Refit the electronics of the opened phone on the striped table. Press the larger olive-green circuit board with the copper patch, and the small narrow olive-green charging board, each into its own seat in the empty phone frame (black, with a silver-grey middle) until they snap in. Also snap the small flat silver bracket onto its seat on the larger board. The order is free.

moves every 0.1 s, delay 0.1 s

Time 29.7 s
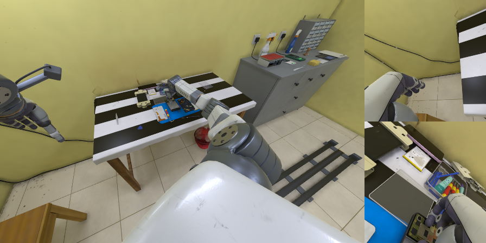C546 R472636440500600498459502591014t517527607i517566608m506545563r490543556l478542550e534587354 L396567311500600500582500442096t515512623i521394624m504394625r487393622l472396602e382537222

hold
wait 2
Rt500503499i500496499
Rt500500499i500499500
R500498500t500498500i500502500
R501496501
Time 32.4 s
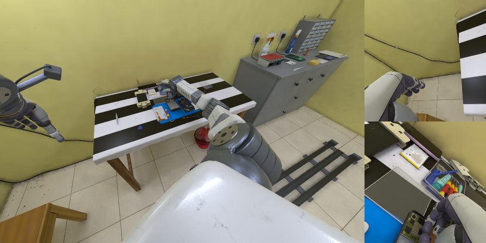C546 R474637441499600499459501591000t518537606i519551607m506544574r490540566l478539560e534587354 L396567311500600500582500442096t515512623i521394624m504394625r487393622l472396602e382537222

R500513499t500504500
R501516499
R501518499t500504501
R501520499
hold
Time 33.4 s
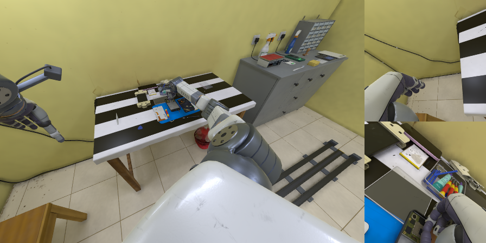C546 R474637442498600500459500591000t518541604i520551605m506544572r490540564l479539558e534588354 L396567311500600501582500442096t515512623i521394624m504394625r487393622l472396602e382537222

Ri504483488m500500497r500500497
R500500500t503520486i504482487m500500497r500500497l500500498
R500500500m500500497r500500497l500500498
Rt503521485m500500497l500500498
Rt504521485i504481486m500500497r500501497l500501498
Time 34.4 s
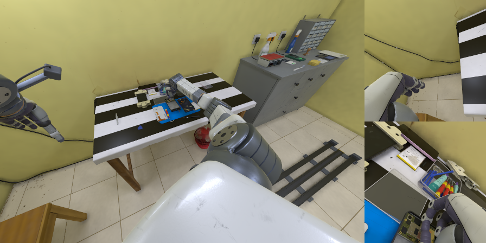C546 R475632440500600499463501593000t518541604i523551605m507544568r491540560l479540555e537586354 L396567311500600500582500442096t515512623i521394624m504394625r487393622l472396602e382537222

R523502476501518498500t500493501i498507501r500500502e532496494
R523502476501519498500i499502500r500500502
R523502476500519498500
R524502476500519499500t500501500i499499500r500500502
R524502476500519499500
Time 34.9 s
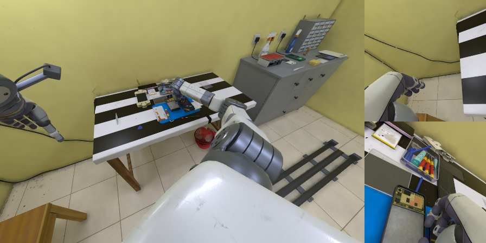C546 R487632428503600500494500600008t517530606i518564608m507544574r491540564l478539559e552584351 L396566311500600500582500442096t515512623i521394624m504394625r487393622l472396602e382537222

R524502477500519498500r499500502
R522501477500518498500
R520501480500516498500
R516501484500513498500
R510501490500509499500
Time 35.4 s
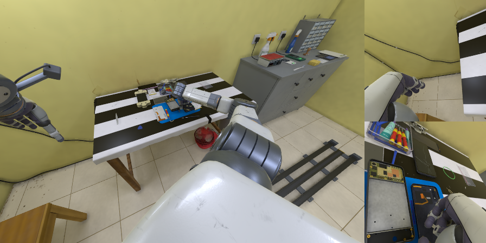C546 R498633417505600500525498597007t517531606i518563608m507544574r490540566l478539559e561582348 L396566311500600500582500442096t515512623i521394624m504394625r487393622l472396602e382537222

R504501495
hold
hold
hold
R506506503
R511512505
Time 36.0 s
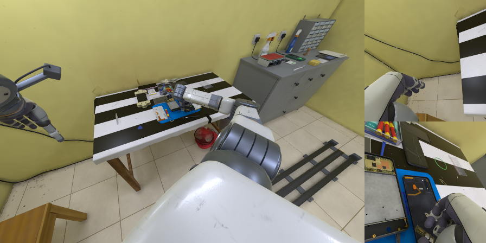C546 R501633414506600500532498595007t517531606i518563608m507544574r490540566l478539559e562582347 L396566311500600500582500442096t515512623i521394624m504394625r487393622l472396602e382537222

R510514504
R505511502
R502507500
hold
R500502500499500499500
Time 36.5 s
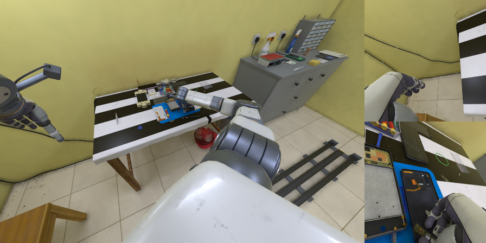C546 R504638415506600500532498595007t517531606i518563608m507544574r490540566l478539559e564582346 L396566311500600500582500442096t515512623i521394624m504394625r487393622l472396602e382537222

hold
Rt500500501
hold
hold
hold
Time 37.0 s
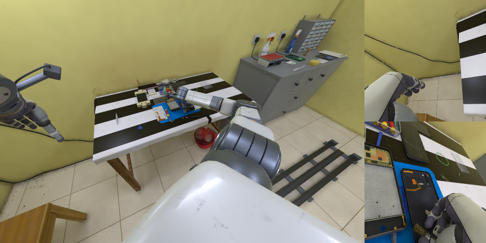C546 R505638416507600499532499595007t517532606i518563608m507544574r490540566l478539559e563582346 L396566311500600500582500442096t515512623i521394624m504394625r487393622l472396602e382537222

Rt500504500i500495500
hold
Rt500504500
Ri500495500
Rt501500500
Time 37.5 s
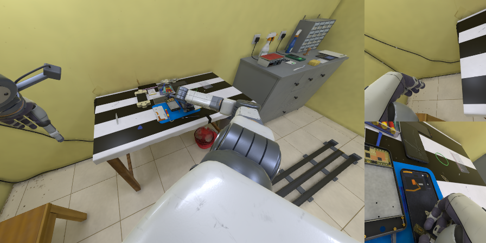C546 R505638416507600499532498595001t517535607i518559608m507544574r490540566l478539559e563582346 L396566311500600500582500442096t515512623i521394624m504394625r487393622l472396602e382537222

Rt500499499i500498499r500500499
Rt501502497i501497497m500500498r500501498l501500498
Rt501505496i501496497m500500497r500500497
Rm500500497r500500497l501501497
Rt500506497i501495498m500500497r500500497
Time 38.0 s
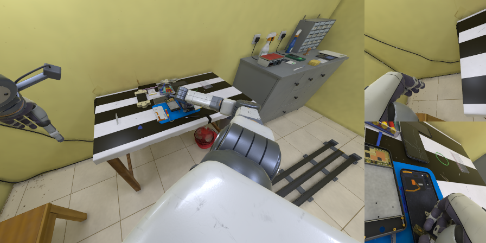C546 R505638415507600499532499595001t518534606i519557607m507544572r490540564l479539558e563582346 L396566311500600500582500442096t515512623i521394624m504394625r487393622l472396602e382537222

Rm500500497r500500497l501500498
Rm500500497r500500497l500500498
Rm500500497l500500498
Rm500500497r500501497l500500498
R500499502
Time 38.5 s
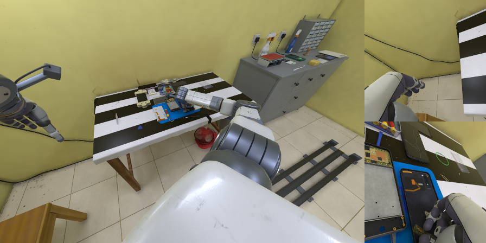C546 R505638415507600499532499595001t517534606i519557607m507544568r490540560l479540554e563582346 L396566311500600500582500442096t515512623i521394624m504394625r487393622l472396602e382537222

R501496503m500500497r500501497l500501498
R501489503
R499483502500499501500
R495482500500494501500i501494498m500501498r500501499l500501499
R490486499500489501500
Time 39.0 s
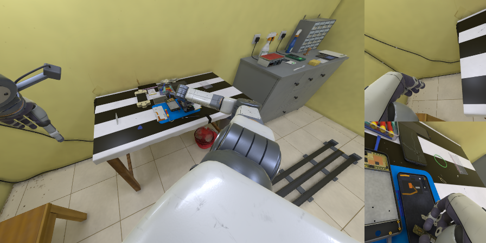C546 R504634416506600499532499595001t517534606i519557607m507544564r490541557l478541552e563581347 L396566311500600500582500442096t515512623i521394624m504394625r487393622l472396602e382537222

R487492499499485501500
R485497499499483501500r500501499
R485500498499482501500e504491501
R484500498499482502500
R485500499499483502500
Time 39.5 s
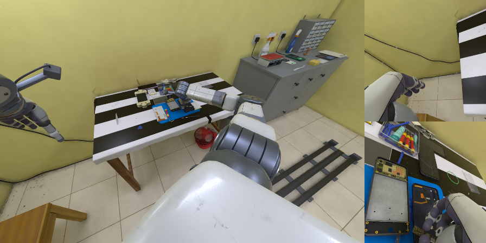C546 R498631416505600499507501600002t517534606i519557608m507545562r490542556l478542551e565577347 L396566311500600500582500442096t515512623i521394624m504394625r487393622l472396602e382537222

R484500499499483502500
R485500499499483501500
R484500499500482501500
R485500499500482502500
R485501499499484502500
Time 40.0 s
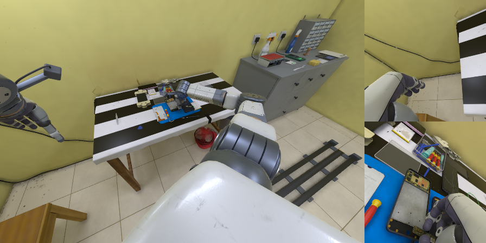C546 R490631415503600499477502597002t517534606i519557608m507545562r490542556l478542551e566575348 L396567311500600500582500442096t515512623i521394624m504394625r487393622l472396602e382537222

R489506499499488501500t502506498i501494496
R493511499499492501500
R497509499
R499504500
hold
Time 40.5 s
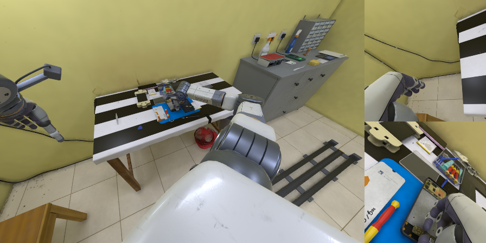C546 R485634414502600498459503591002t518534607i520557607m507545562r490542556l478542551e564577348 L396567311500600500582500442096t515512623i521394624m504394625r487393622l472396602e382537222

R500500500
hold
R500501500
R500504500501499501500
R500505500
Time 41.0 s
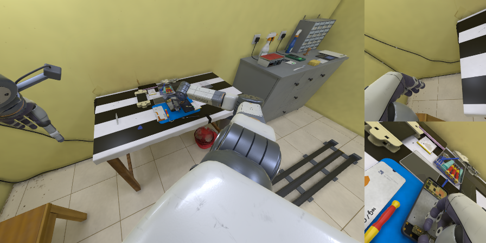C546 R485634414501600498459502591002t518534607i520556607m507545562r490542556l478542551e564577348 L396567311500600500582500442096t515512623i521394624m504394625r487393622l472396602e382537222

hold
R500501500
hold
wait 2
Rt501505497i500496498
Rt500502499i500499499
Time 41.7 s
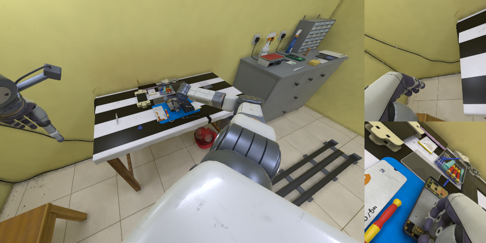C546 R485635414501600499458501591002t518534607i520556607m507545562r490542556l478542551e565577348 L396567311500600500582500442096t515512623i521394624m504394625r487393622l472396602e382537222

Rt500499500i500501500
Rt500497500i500503500
hold
Rt500498500m500500501r500500501
R500499500i500501500
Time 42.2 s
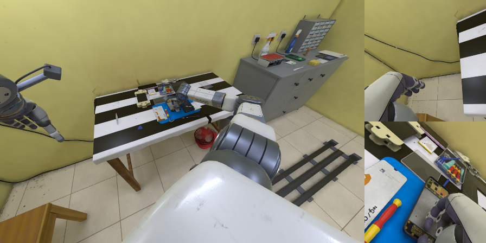C546 R485635414501600499458501591005t518532607i519559607m507545562r490542556l478542551e565577348 L396567311500600500582500442096t515512623i521394624m504394625r487393622l472396602e382537222

R503497500t500501500i500501500m500499502r500499502l500499501
R505496500499501500500m500499505l501498503
R504497499t499501500i499501501m500498507r500498506l501498506
Rm500499507l500500504
Rm500500506l500499503
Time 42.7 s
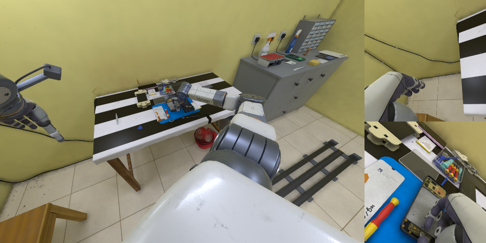C546 R487634414501600498459502591005t518532607i519560607m507544567r490541559l478540554e566576348 L396567311500600500582500442096t515512623i521394624m504394625r487393622l472396602e382537222

Rr500500502l500500502
Rm499500503r500500502
R500501500t500505500i500495500r500500503l501500503
R500503501
R500505501i500495500
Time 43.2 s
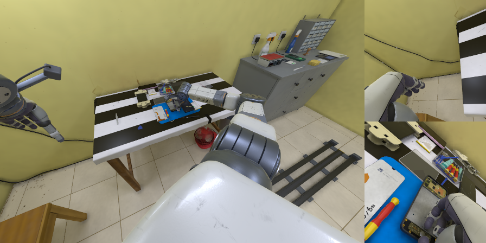C546 R487634414501600498459502591003t517533607i518560608m506543574r490540564l478540558e566576348 L396567311500600500582500442096t515512623i521394624m504394625r487393622l472396602e382537222

R500507500500501500500i501494500
R501508500
R501509500t500502499i501495499
R501510500
R500513499t500504500i500499500
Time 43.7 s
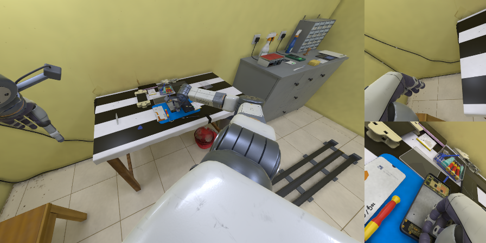C546 R487637415500600498460502592000t517538607i519552608m506543574r490540566l479539560e565578347 L396567311500600500582500442096t515512623i521394624m504394625r487393622l472396602e382537222

R501514498
R501516498
Rt500503501
hold
R501514498
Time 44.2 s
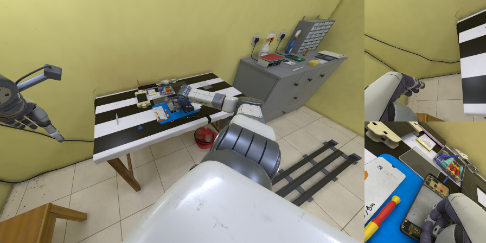C546 R486637416499600499460500592000t517540606i520551606m506543574r490540566l479539560e565579348 L396567311500600501582500442096t515512623i521394624m504394625r487393622l472396602e382537223

R501509498
R501504499
R501499499t502506496i501495497m500500499r500500499l500500499
R501497499t503515490i503487492m501500497r500500497l500500497
Rt504521484i504481485
Ri504481486m500500497r500500497l501500497
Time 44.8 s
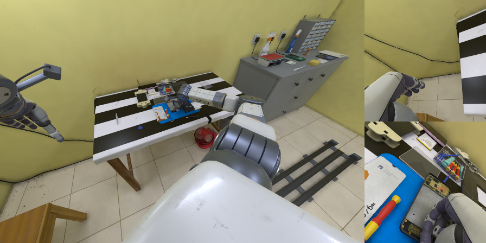C546 R487636414500600498460502592000t518542606i520552607m506543573r490540565l479539559e565577347 L396567311500600500582500442096t515512623i521394624m504394625r487393622l472396602e382537222

Rm500500497r500500497l501501498
Rt504521485m500500497r500500497l501501498
R500499500l500500498
R502491501501502500500t502513490i503488491m499500500r499500500l501500500
R505483503501505500500t501500497i501501497m500500502r500500502l501499502
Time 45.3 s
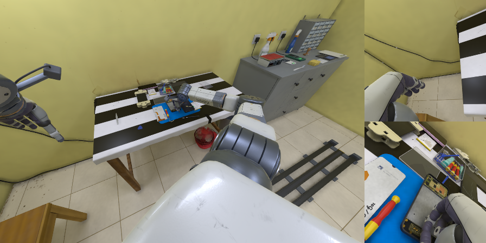C546 R487636414501600498460502591000t517542606i519551607m507543569r491540561l479540555e566577347 L396567311500600500582500442096t515512623i521394624m504394625r487393622l472396602e382537222

R511486506502511501500t500490500i499511501l500498503
R516495507503516501500t500489501i499512502m500500502r500500502l500499503
R519501508503518501500m500500504r500500502e505498498
R519502509503519501500t500496501e503500498
R519502509503519502500r500500502l500500501
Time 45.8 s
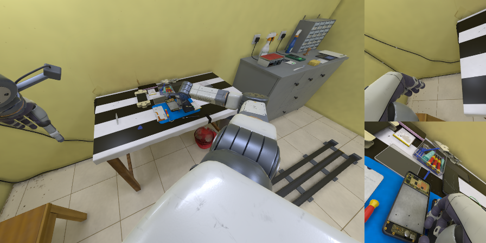C546 R493632417499600502479498598006t517532606i519562608m506543571r490540563l479539558e568574347 L396567311500600500582500442096t515512623i521394624m504394625r487393622l472396602e382537222

R518502509503519501500l500500501
R519502508503519501500t500501500i500499500r500500502
R517501509503519501500
R515502507502515501500i499499499
R511501505502511500500t500501500
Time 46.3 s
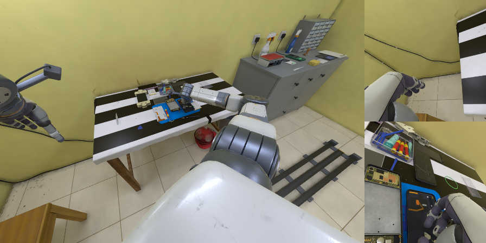C546 R502632422498600507512493599006t518531606i518563608m506543574r491540566l479539559e568577346 L396567311500600500582500442096t515512623i521394624m504394625r487393622l472396602e382537222

R506501502501506500500
hold
R500500500
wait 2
R504507502500499500500
R508514503
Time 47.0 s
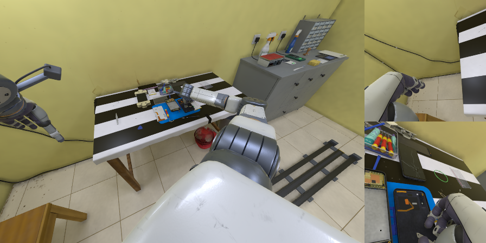C546 R505633423498600509522491597005t518532606i518562608m506543574r491540566l479539559e568578345 L396567311500600500582500442096t515512623i521394624m504394625r487393622l472396602e382537222

R508516502500499500500
R504512501
R501506501
R500503500
hold
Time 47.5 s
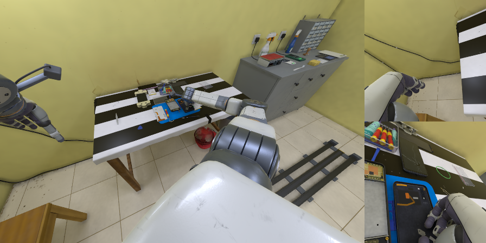C546 R507638424498600509521491597005t518533606i518562608m506543574r491540566l479539559e568580344 L396567311500600500582500442096t515512623i521394624m504394625r487393622l472396602e382537222

hold
Rt500499501
hold
Rt500503501i500496500
hold
Rt500503501i500495500
Rt500503500i500495500
Ri500495500
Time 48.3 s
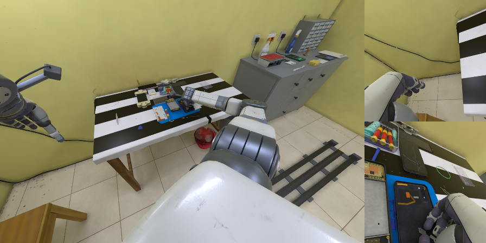C546 R507638424498600509521491597000t517535606i518559608m507543574r491540566l479539559e568580344 L396567311500600500582500442096t515512623i521394624m504394625r487393622l472396602e382537222

Ri500495500
Rt500497500i500499499
Rt501500499i501498498m500500499r500501499l500500499
Rt501502498i501497497m500500497r500500497l500500497
Ri500497499l501500497
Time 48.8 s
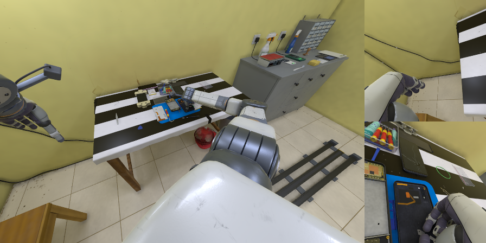C546 R507638424498600509521491597000t517536605i519555607m507543574r491540566l479539559e568580344 L396567311500600500582500442096t515512623i521394624m504394625r487393622l472396602e382537222

Ri500497499m500500497r499500497
Rm500500497r500500497l501501497
Rt500503499m500500497
Rm500500497r500500497
R500500500m500500497r500500497l500501498
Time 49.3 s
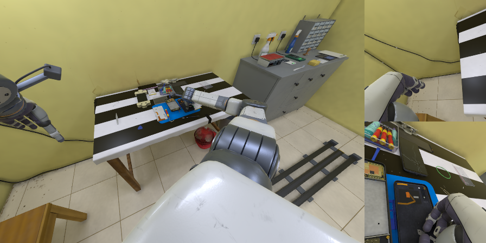C546 R507638424498600509521491597000t518536605i519555607m507543569r491540561l479540554e568580344 L396567311500600500582500442096t515512623i521394624m504394625r487393622l472396602e382537222

R500495499
R497488501499499500500m500501498r500501498
R492481503499496500500
R484482507499492500500
R475490511498487501500i501496499m500501499r499501499l500501499
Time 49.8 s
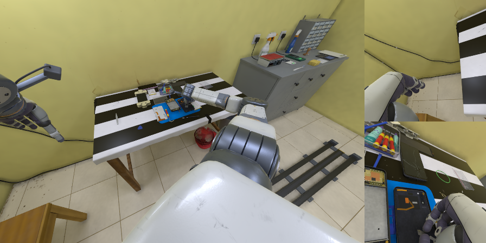C546 R505633425498600508518492598000t517536605i519555608m507544565r491541558l479541553e568578345 L396567311500600500582500442096t515512623i521394624m504394625r487393622l472396602e382537222

R469498515496484501500
R467500517496482501500
R467500516497482501500t500504499r500501500
R467500515497482501500
R466500515497483501500
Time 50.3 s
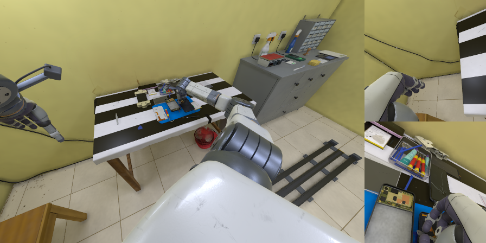C546 R490632432495600501489498599000t517536606i519554608m507545565r490542557l479542552e557582349 L396567311500600500582500442096t515512623i521394624m504394625r487393622l472396602e382537222

R466500516497483501500
R470503513498485501500
R479508509498489501500
R488510505499493501500
R495507503500497500500
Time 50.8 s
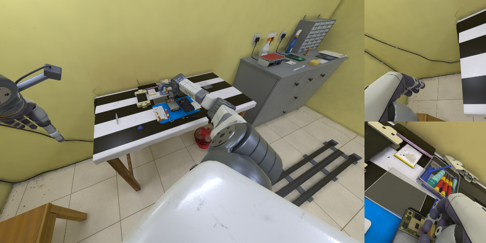C546 R476633438494600495465503594000t517536606i519554609m507545565r490542558l479542552e540586353 L396567311500600500582500442096t515512623i521394624m504394625r487393622l472396602e383537222

R499502501
hold
hold
R501501501500502501500
R501502502500504501500
